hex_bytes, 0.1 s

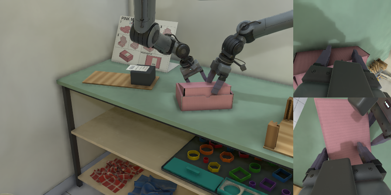R 291 584 1307, -35 93 7, -6 -10 99, 93. L 251 632 1425, 47 88 2, 88 -47 5, 68. Base. Camera 686, -1 44 90, 100 2 0

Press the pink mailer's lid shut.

7FA7FB8158597FF81701380080080080080080045E800800800
